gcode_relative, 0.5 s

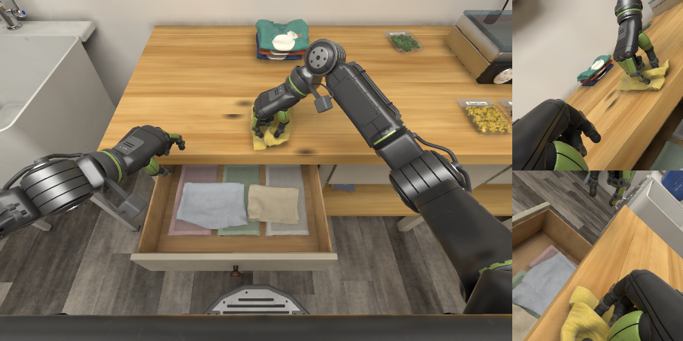R 530 -34 857, 0 0 -100, -6 100 0, 15, tips 15 26 124, 15 68 125, 7 44 72, -10 40 65, -21 39 58. L 420 180 900, 37 -20 -91, -80 42 -42, 26, tips 15 -18 124, 15 -75 125, 6 -43 74, -10 -40 66, -21 -39 60. Base. Head 0 56. Camera 104 1 1327, 55 0 -83, 0 -100 0

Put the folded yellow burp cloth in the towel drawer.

T1 G91 G1 X-16.4 Y2.0 Z0.1 A0.2 B0.2 C1.7 S15.0
